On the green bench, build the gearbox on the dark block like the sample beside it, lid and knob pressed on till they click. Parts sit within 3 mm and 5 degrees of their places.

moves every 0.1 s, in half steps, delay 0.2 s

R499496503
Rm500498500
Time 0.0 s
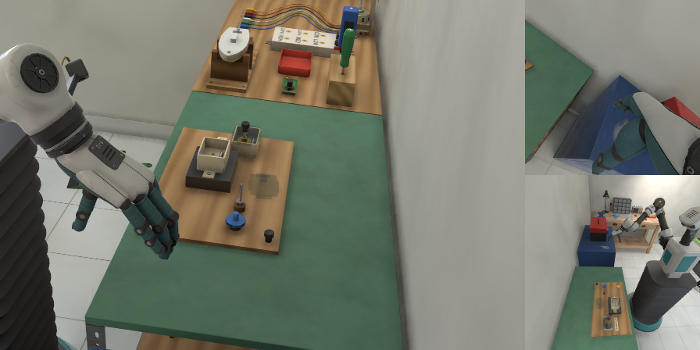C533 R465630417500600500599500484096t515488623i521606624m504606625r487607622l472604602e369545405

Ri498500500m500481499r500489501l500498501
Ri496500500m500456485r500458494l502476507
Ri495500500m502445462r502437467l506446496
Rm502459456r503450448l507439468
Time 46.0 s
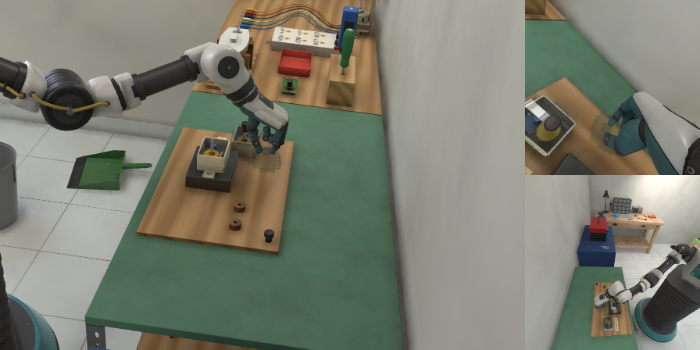C533 R516678558500600500600500505005t515532624i516560625m506544567r490540559l479540554e416645535

Ri500499500m500500503r500500503l500499502
Rt500499500i500502500m500500502
Rt500490502i499513502m500500502
Rt500479503i499527503m500500502r500499502l500500501
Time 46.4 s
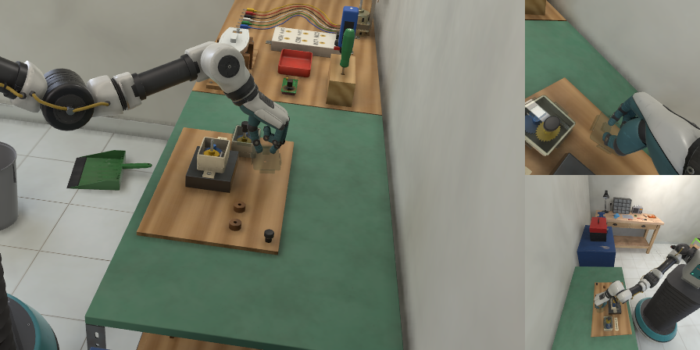C533 R516678558500600500600500505005t515532624i516561625m507544569r491541561l479540555e416645535

Rt500465501i499530501m500500502r499500502l500500502
Rt500466497i500527497m500500502r500499503
Ri501519495m500500503r500500502l500500502
Rt500489497
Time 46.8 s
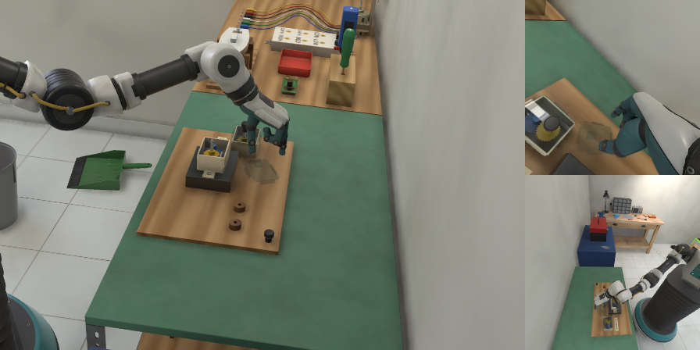C533 R516678558500600500600500505039t515511627i514587628m507544572r490541564l478539557e416645535

Rr500500501
Rl501500501
hold
Rt500513501i500492500
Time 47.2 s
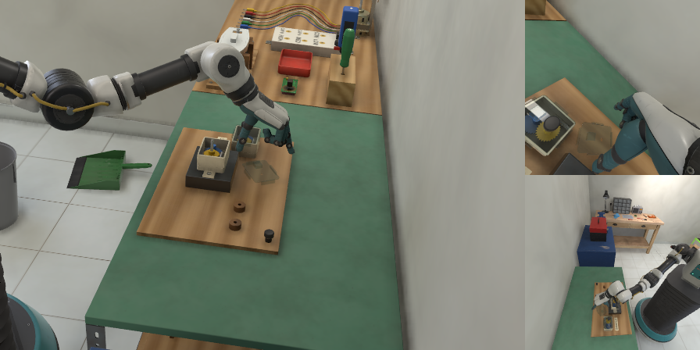C533 R516678558500600500600500505069t515488623i515601625m507544575r490540566l478539559e416645535

R498498501t500516500i500489501
R500502500t500516496i500489499
R500506500t500512489i500490490
R499510498t501512484i500489484
R497512499t501511487i501490484
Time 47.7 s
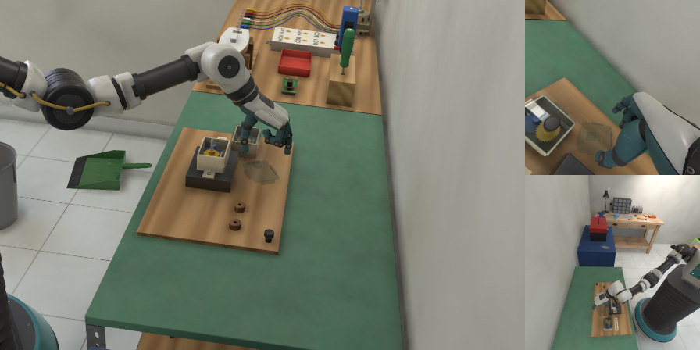C533 R516679558500600500600500505048t515504623i515591626m507544575r490540566l479539560e416645535

R497514499t501513493i501490491
R496514502t500510498i501490497
R496516502t501508499i501489499
R496516502t501506500i501495500
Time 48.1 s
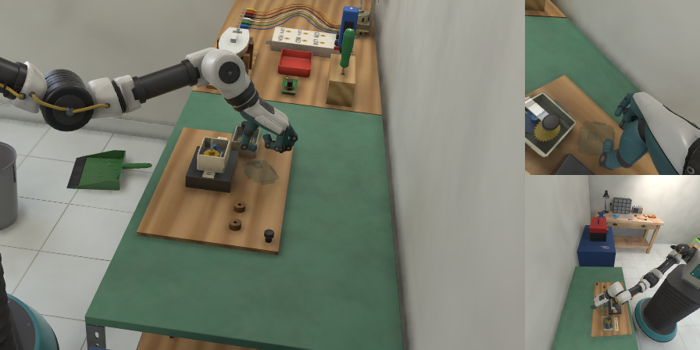C533 R517682558500600500600500505026t517519607i516576608m507544575r490540566l479539560e416646535

R497514499t500500499i500499500
R497512499t499496499i500498499m500500498r500500499l500500499
R497510499t500500499i500498500m499500500r499500500l500499500
R496510502t500503500l500499500
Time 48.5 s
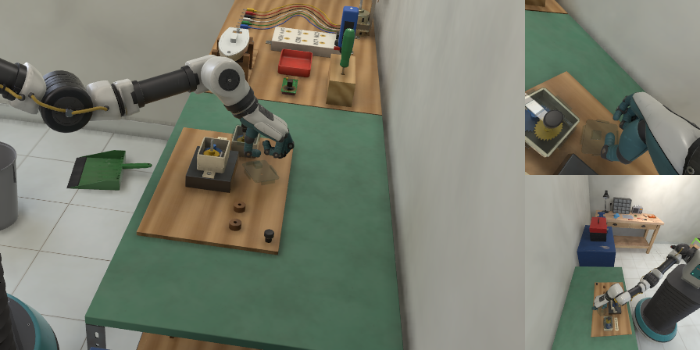C533 R517686558500600500600500505013t517527607i517568608m507544575r490540566l479539560e415646534

R496506502m500500501l500500501
R496504502t500501500i500498500l500501500
R497502499t500499500i500499500r501500500
Rt501500500i500499500
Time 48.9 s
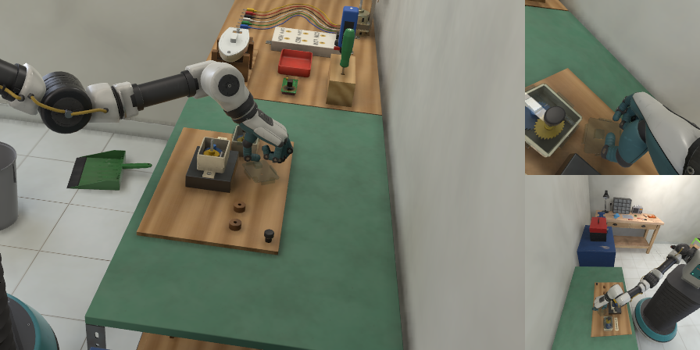C533 R517688558500600500600500505012t517528606i517566608m506543574r490540566l479539560e415647534

Rt500501500i500501500
hold
hold
R495492503500492500500
R491490505500482500500
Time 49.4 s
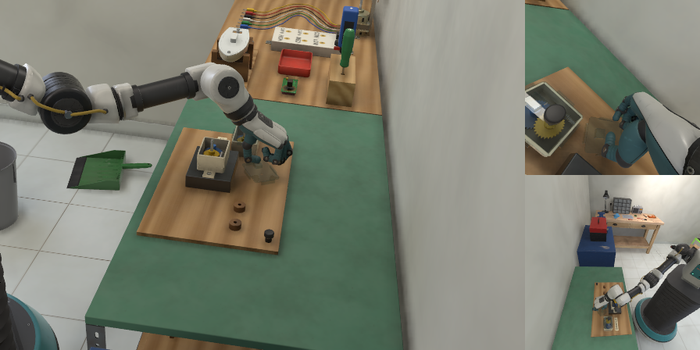C533 R517689558500600500600500505011t517528606i518566608m506544574r490540566l479540559e415647534

R489488505500474500500
R488488506500468500500
R487488509500466500500
R486492507500466500500
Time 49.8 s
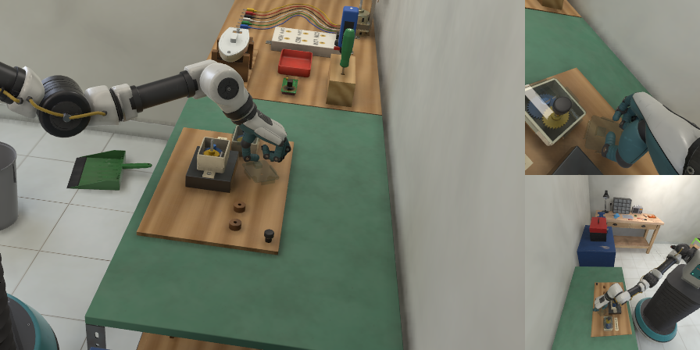C533 R515688558500600500598500518011t517529606i518566608m506544574r490540566l479540559e415648533

R489500505500476500500
R493508504500484500500
R495508503
hold
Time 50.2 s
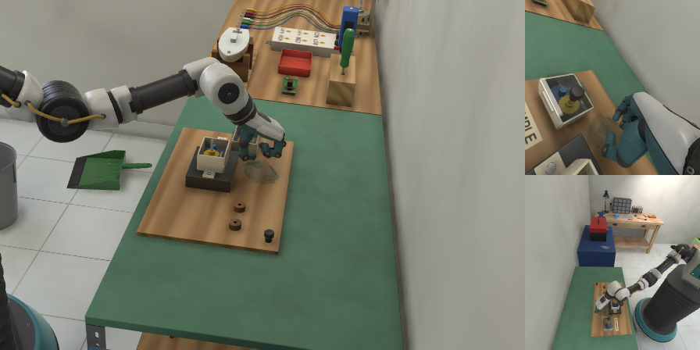C533 R513688560500600500593500538011t517529606i518566608m506544574r490540566l479540559e415650530

hold
hold
R497506499
R499516498502502499500
R499520498
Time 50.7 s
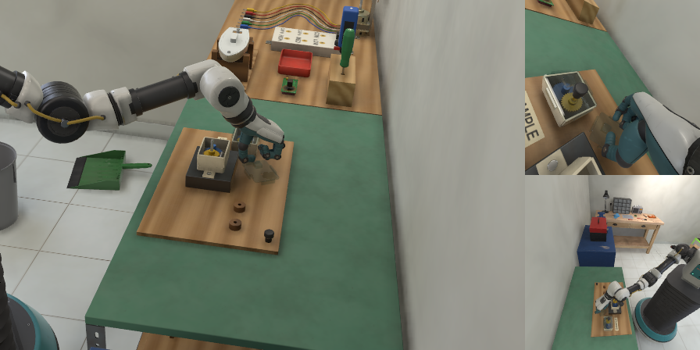C533 R513689560500600500592500540011t517529606i518566608m506544574r490540566l479540559e415650530

R497516499
R496508500
hold
hold
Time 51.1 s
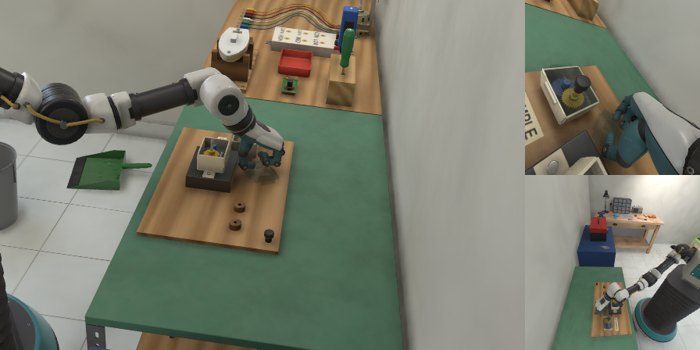C533 R514693559500600500592500539011t517529606i518566608m506544574r490540566l479540559e414650530

Rt500504500i500495500
hold
Rt500504500
Rt500498500i500495500
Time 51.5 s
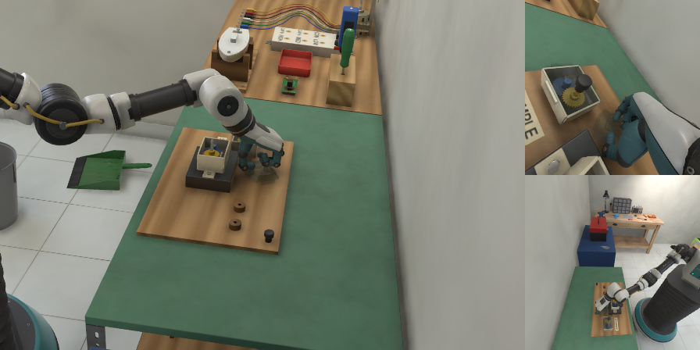C533 R513693559500600500592500539008t517530606i518564608m506544574r490540566l479540559e414651530

hold
Rt500498500i500500501
R498498501t500502499i500499499m500500499r500500499
Rt501505498i501497498m500500497r500500497l500500498
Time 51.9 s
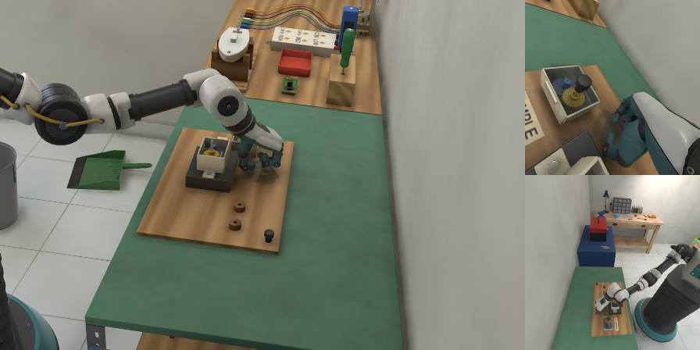C533 R514693559500600500592500539007t517529606i518559608m506544574r490540566l479540559e414651530

Rt501505498l501500497
Rt501505498i501495498m500500497r500500497
Rm500500497r500500497l501501498
Rm500500497l500500498
Rm500500497r500500497l500500498
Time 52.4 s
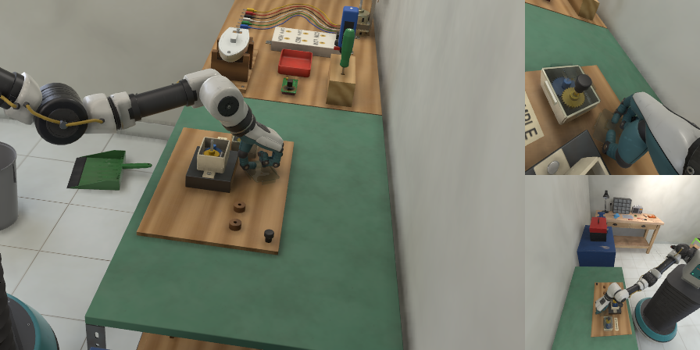C533 R514694559500600500592500539004t518532606i519559607m506544571r491540563l479540557e414650530

R496496500
R496490500m500500497r499500497l500501498
R498482501
R498470501m500500497r500501498l500501498
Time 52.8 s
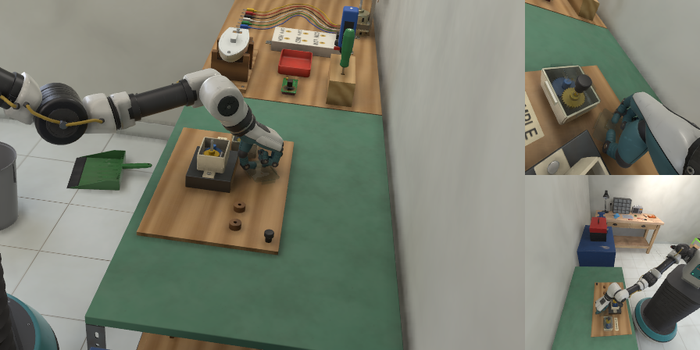C533 R514693559500600500592500539004t518533606i519560608m506544568r491540560l479540555e414651530

R498458501
R493440499500502500500
R488422499500506500500t499503498m500501498r499501499l500501498
R471414497500516500500
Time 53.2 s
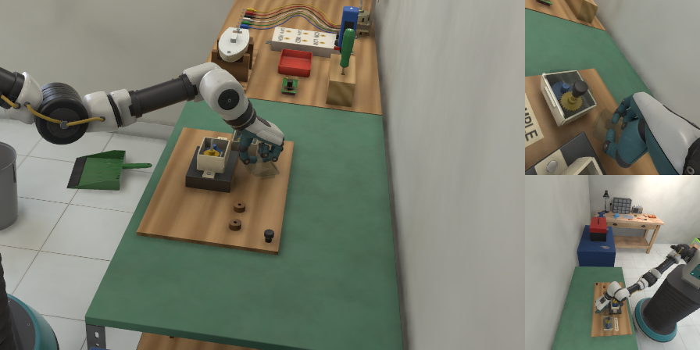C533 R513689559500600500592500539004t518533606i518560608m506544564r490541558l478541552e415650530

R454422494500526500500
R439442491502534499500r500502499
R435458491502538499500
R432470490502538499500
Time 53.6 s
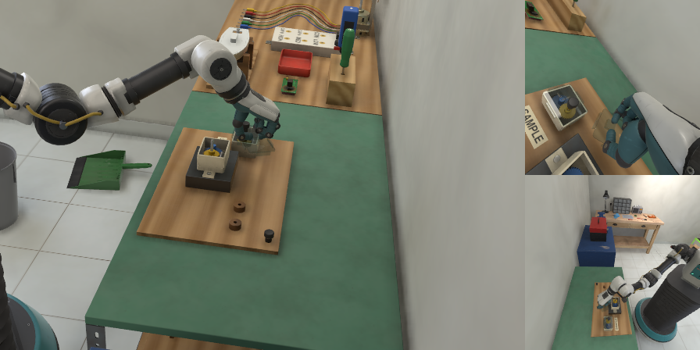C533 R510675559500600501595499532004t518533606i518560608m506545563r490541557l478542551e413652531

R435474491502538499500
R439484491502536499500
R449494492501530502500
R466512495501520502500
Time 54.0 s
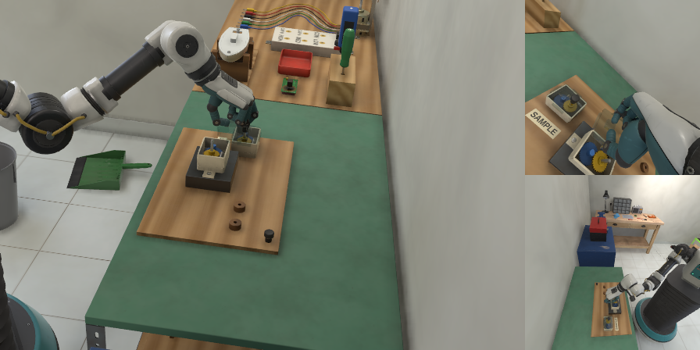C533 R496667556502600502600497503004t518533606i518560608m506545562r490543556l478542550e405659534

R484524499
R494520501
hold
hold
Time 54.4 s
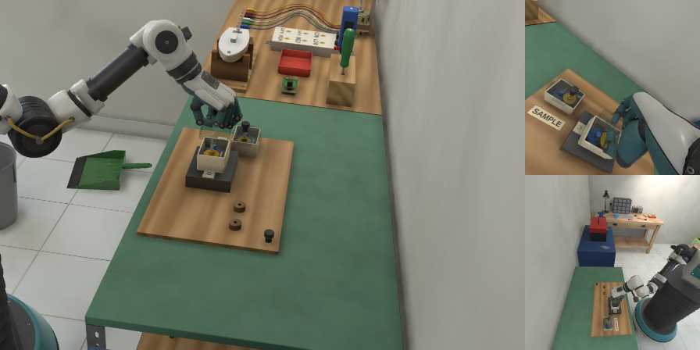C533 R489669555503600503599498488004t518533606i518560608m506545562r490543556l478542550e399663536

hold
R496502502499502498500
R496508502498504496500
R496510502
R498508501
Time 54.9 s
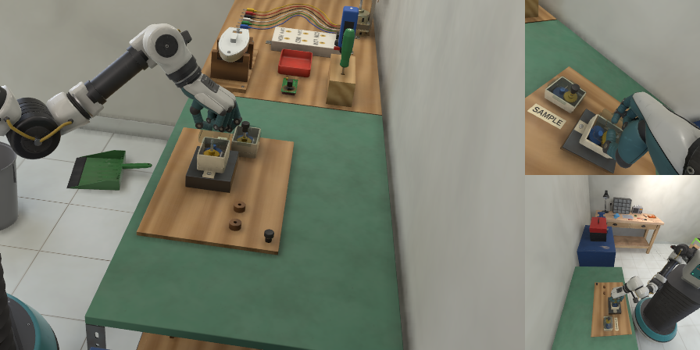C533 R489670555503600503599498487004t518533606i518560608m506545562r490543556l478542550e398663536

hold
hold
hold
R496506500
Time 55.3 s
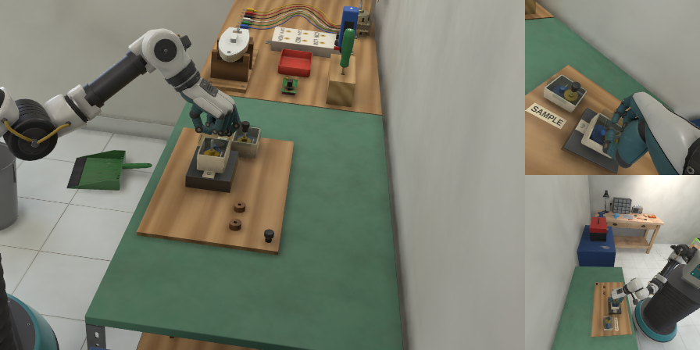C533 R489673555504600502599497486004t518533606i518560608m506545562r490543556l478542550e397664536

R496518500
R496520500
R498512501
R498508501
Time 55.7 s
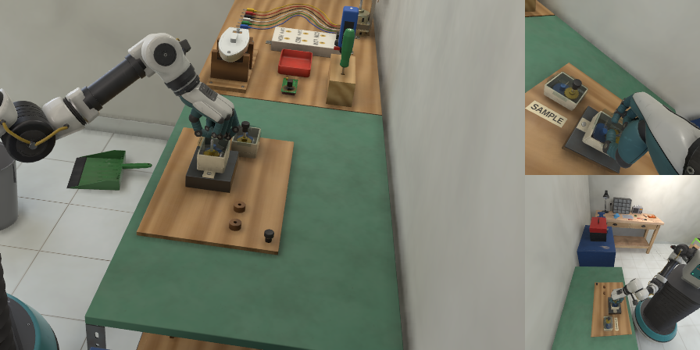C533 R488675555504600502599497486004t518533606i518560608m506545562r490543556l478542550e396665536

R498506501
hold
hold
R498506501
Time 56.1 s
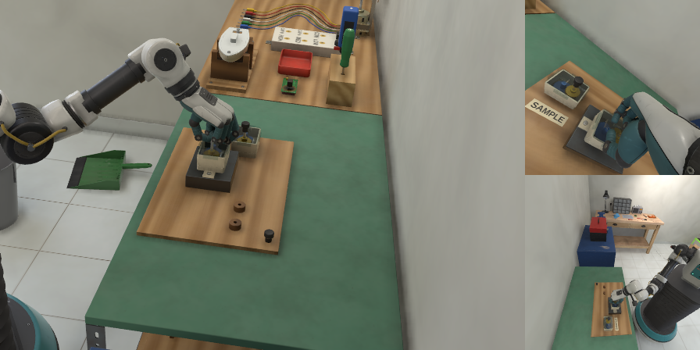C533 R489677555504600502599496486004t518533606i518560608m506545562r490543556l478542550e395666535

R498510501
R497516499
R498520501
R498526501
R498528501
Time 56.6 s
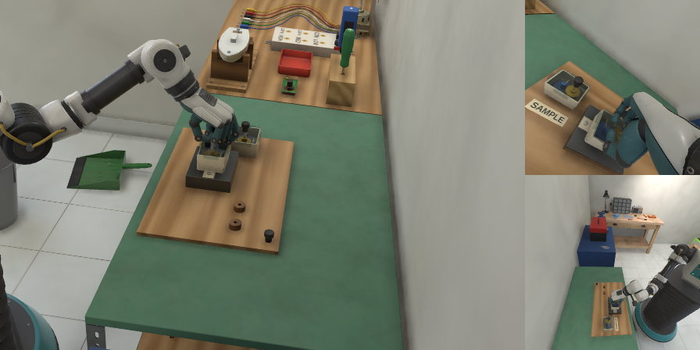C533 R489678555505600502599496486004t518533605i518560607m506545562r490543556l478542550e395666535

R498530501
R498530501497500504500
hold
R498528501
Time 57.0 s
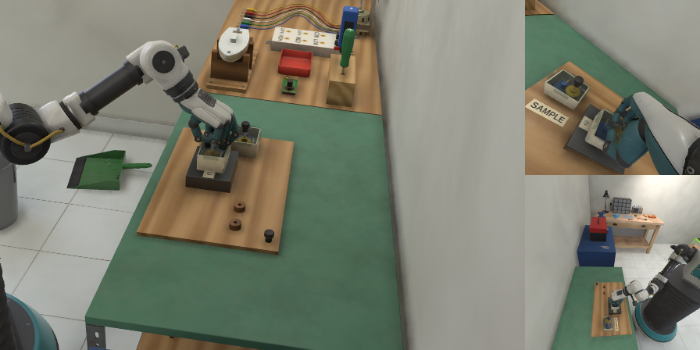C533 R489678555505600503599495486004t518533605i518561607m506545562r490543556l478542550e395666535

R498518501
R498508501
R498498501
R498490501
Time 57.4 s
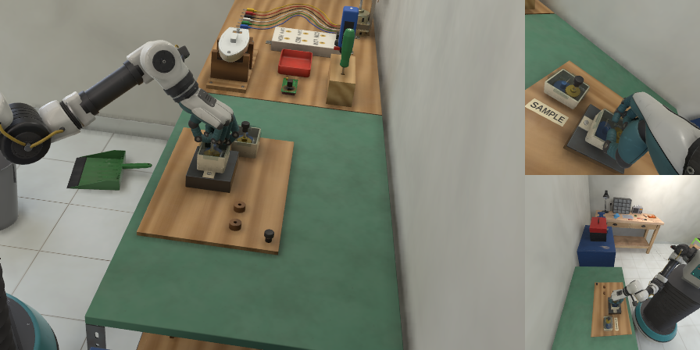C533 R489678555505600502599495486004t518533605i518561607m506545562r490543556l478542550e395666535

R498490501
hold
Rt501504498
hold
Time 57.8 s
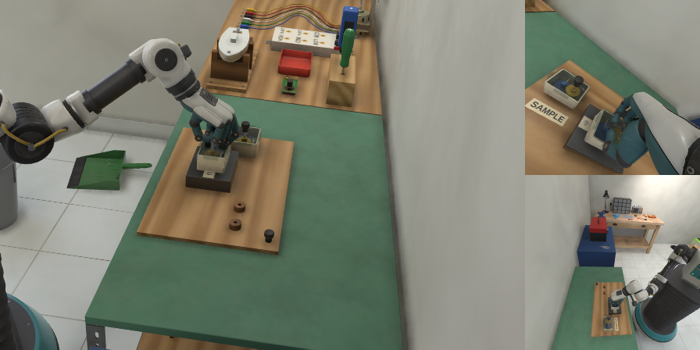C533 R489678555503600501599497486004t518533606i518560608m506545562r490543556l478542550e395666535

hold
Rt500502499i500497499
R496496502t499500500i500500499
Rt500498500i500502500
R497498499t500495500i500504500
Rt500495501i500504500
Rt500498500i500504500m500500501r500499501l500500501
